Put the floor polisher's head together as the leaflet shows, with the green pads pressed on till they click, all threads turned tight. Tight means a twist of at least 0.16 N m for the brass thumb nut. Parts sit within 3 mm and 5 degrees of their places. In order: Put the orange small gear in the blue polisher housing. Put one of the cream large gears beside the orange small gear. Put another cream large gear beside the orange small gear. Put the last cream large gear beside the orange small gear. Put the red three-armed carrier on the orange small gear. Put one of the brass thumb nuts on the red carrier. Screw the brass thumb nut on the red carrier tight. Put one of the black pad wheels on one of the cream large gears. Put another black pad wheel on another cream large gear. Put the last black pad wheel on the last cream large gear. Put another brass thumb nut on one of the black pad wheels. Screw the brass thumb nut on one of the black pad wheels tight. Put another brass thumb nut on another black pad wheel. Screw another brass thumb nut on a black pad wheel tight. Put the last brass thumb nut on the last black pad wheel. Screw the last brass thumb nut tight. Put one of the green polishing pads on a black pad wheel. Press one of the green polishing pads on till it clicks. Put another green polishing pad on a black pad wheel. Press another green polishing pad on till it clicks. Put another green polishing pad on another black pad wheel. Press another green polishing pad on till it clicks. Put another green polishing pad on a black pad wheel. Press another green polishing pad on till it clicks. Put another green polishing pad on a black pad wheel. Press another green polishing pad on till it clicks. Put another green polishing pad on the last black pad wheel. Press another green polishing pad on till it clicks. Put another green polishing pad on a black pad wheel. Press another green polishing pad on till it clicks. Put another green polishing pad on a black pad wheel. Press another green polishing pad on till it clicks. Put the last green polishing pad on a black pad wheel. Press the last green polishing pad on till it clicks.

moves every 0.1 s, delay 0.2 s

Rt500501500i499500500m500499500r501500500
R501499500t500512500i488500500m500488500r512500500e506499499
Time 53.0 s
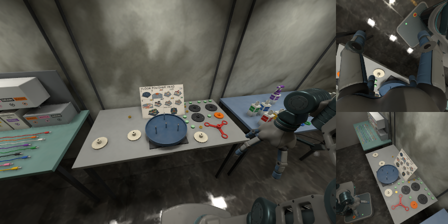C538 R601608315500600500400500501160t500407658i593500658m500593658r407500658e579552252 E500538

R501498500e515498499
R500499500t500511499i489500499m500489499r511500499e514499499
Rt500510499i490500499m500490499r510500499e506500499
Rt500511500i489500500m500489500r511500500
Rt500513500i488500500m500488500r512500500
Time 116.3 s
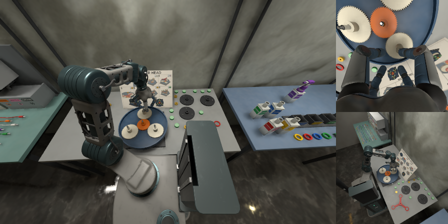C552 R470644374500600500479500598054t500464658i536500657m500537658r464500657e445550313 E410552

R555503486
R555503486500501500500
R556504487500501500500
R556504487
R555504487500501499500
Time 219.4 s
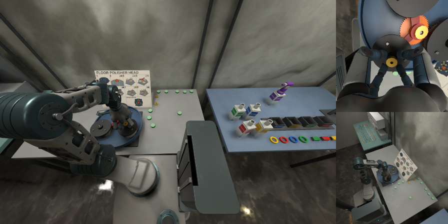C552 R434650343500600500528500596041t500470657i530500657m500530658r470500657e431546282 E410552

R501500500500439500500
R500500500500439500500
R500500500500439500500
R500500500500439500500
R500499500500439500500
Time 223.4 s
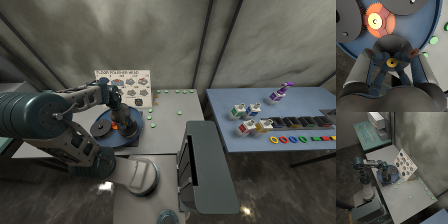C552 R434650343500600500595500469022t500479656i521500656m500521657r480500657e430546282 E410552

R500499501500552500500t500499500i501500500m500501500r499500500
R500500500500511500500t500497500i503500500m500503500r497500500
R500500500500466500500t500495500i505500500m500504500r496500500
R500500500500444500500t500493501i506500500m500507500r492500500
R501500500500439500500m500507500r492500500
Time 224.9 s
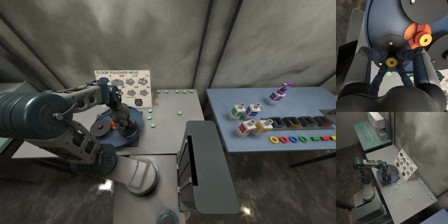C552 R434650343500600500506500600041t500470657i529500657m500530657r470500657e431546282 E410552

R500500500500439500500
R500500500500439500500
R500500500500439500500
R500500500500439500500e498501499
R500500500500439500500
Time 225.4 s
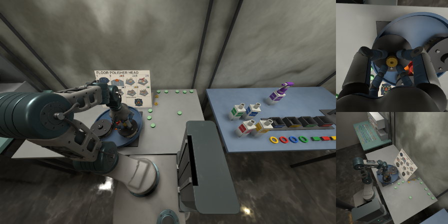C552 R434650343500600500413500549041t500470657i529500657m500530657r470500657e432546282 E410552

R500500499500440500500
R500499500500440500500
R500500500500439500500t500504500i496500500m500495500r504500500
R500500500500439500500
R500500500500443500500t500504500r505500500
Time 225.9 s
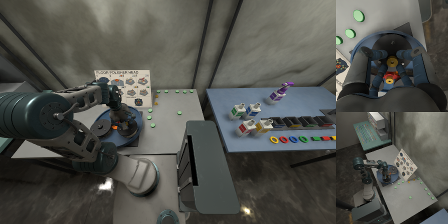C552 R434650343500600500418500443039t500471657i529500657m500529657r471500657e431546282 E410552

R500500500500464500500t500504500i496500500m500495500r505500500
R500500500500487500500t500504500i496500500m500495500r505500500
Rt500504500m500495500r505500500
Rt500504500i496500500m500498500r505500500
R500500500500504500500t500504498i493500497m500492496r507500497
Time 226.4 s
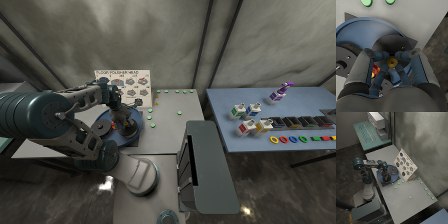C552 R434650343500600499460500409027t500477657i523500657m500523658r477500658e432546282 E410552

R500500500500525500500t500513493i479500489m500478488r521500488
R500500500500548500500t500521488i468500480m500466479r533500479
R500500500501559500500t500522487i466500478m500465477r534500477
R500499500501560500500
R500499500500561500500
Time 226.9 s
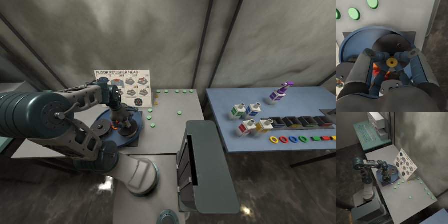C552 R434650343500600500416500445022t500479656i521500656m500521657r480500657e432546282 E410552

R500499500499561500500
R500499500500561500500
R500499500500561500500
R500499500500561500500
R500499500500561500500
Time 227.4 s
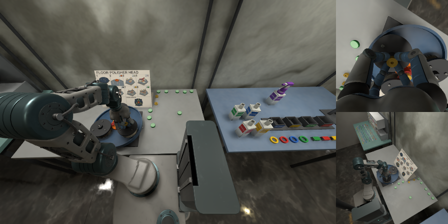C552 R434650343500600500414500552022t500480656i521500656m500521657r480500657e431546282 E410552

R500499500500561500500
R500499500500561500500
R500499500499561500500
R500499501500561500500
R500499501500561500500
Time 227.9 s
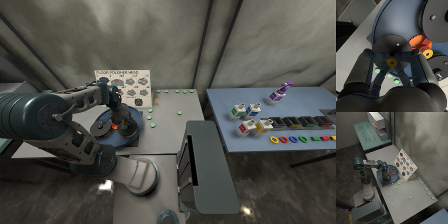C552 R435650343500600500509500600022t500480656i521500656m500521657r480500657e431546282 E410552

R500499501500561500500
R500499501500561500500
R500499501500561500500
R500499501500561500500
R500499501500561500500
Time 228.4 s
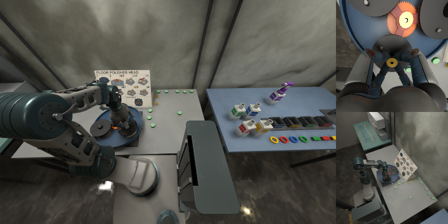C552 R434650343500600500594500535022t500479656i521500656m500521657r480500657e431546282 E410552

R500499501500561500500
R500499500500561500500t500516491i474500485m500473484r526500484
R500499500500561500500t500506498i491500496m500490496r509500496
R500499500500553500500t500499500i501500500m500501500r499500500
R500499500500512500500t500497500i503500500m500503500r497500500
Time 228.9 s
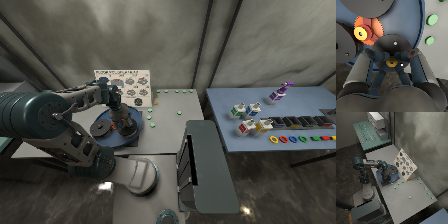C552 R434650343500600500572500431023t500479656i521500657m500521657r479500657e430546282 E410552

R500500500500467500500t500495500i505500500m500505500r495500500
R500500500500445500500t500493500i507500500m500507500r493500500
R500500500500441500500m500507500r493500500
R500500500500440500500t500497501m500504500r496500500
R500500500500440500500m500501500
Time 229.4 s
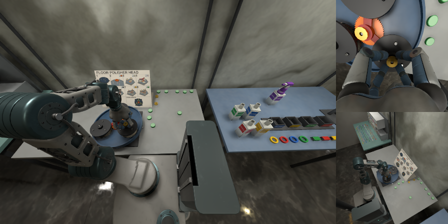C552 R434650343500600500595500469038t500471657i529500657m500529657r472500657e431546282 E410552

R500500500500441501500
R500500500500441501500
R501500500500441500500
R500500500500441500500
R500500499500441500500
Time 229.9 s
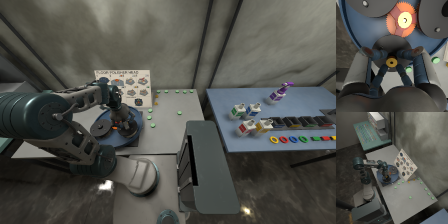C552 R434650343500600500571500571040t500471658i530500657m500530657r470500657e431546282 E410552

R500500500500441500500
R500500500500441500500
R500500500500441500500
R500500500500440500500
R500500500500440500500
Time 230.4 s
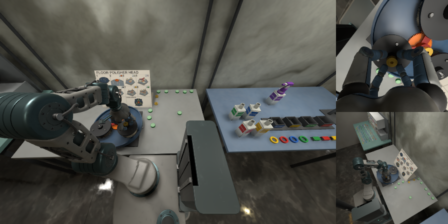C552 R434650343500600500470500595040t500471658i530500657m500530657r470500657e431546282 E410552

R500500500500441500500
R500500500500441500500e497499501
R500500500500441500500
R500500499500441500500
R500500501500441500500
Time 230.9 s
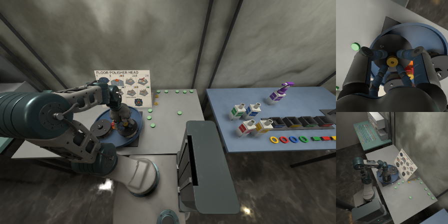C552 R434650343499600500401500517040t500471658i530500657m500530657r470500657e431546283 E410552

R500500500500441500500t500505500i496500500m500495500r505500500
R500500499501441500500
R500500500501445500500t500505500m500495500
R500499501500465500500t500506500i496500500m500495500r505500500
R500500500500487500500t500505500i496500500m500495500r505500500
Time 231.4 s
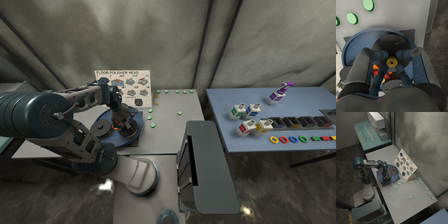C552 R434650343500600500437500422031t500475658i527500657m500526657r474500657e431546283 E410552

R500500499500498500500t500506500m500495500r505500500
Rt500500499i496500501m500500499r505500500
R500500500500504500500t500500499i496500500m500501499r500500499
R500500499500525500500t500507497i494500498m500491497r507500497
R500500499500547500500t500517493i481500490m500477489r521500489
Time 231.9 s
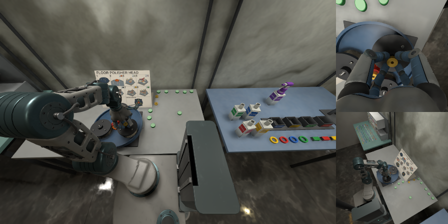C552 R434650343500600500446500416028t500478658i523500658m500524658r478500658e431546282 E410552

R500500500500558500500t500524488i471500482m500467482r532500481
R500500500500560500500t500526484i466500477m500464476r536500476
R500500500500560500500t500526485i467500478
R499500500500560500500m500464477r535500477
R499500500499560500500t500525486
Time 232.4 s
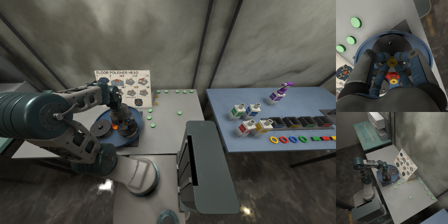C552 R435650343500600500400500500022t500480657i521500657m500522657r480500657e431546282 E410552

R499500500499560500500
R499500500500560500500
R499499501500560500500
R499499501500560500500
R499500501500560500500
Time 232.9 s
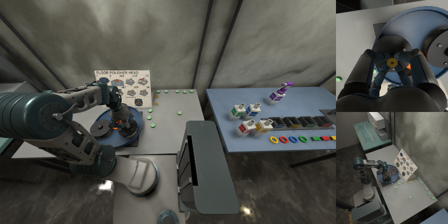C552 R434650343500600500455500589022t500480657i521500657m500522657r479500657e431546282 E410552

R500499501500560500500
R500499501500560500500
R500499501500560500500
R500499501500560500500
R500499501500560500500
